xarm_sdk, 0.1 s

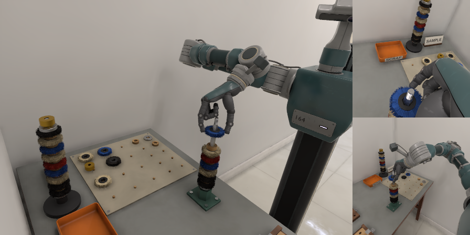R 473 -109 250, 26 32 -91, 76 -64 -1, 35, tips 15 12 124, 15 79 126, 6 45 63, -10 43 57, -22 41 52. Base. Camera 922 235 535, -60 -68 -43, -77 64 8
arm.set_servo_cartesian([473.2, -108.5, 250.2, -179.5, -24.6, 49.7])
arm.set_gripper_position(308)
arm.move_thumb(15.4, 12.0, 124.4)
arm.move_index(15.1, 78.8, 125.6)
arm.move_middle(6.2, 44.7, 63.2)
arm.move_ring(-10.1, 43.0, 56.6)
arm.move_little(-21.5, 41.0, 51.9)
base.move(0.0, 0.0, 0.0)

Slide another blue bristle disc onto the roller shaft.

arm.set_servo_cartesian([473.5, -109.3, 220.7, -179.5, -24.6, 49.7])
arm.set_gripper_position(174)
arm.move_thumb(15.8, 20.0, 123.4)
arm.move_index(15.7, 70.8, 125.0)
arm.move_middle(6.2, 44.8, 63.1)
arm.move_ring(-10.3, 43.3, 56.3)
arm.move_little(-21.1, 41.0, 51.9)
base.move(0.1, 0.0, 0.0)
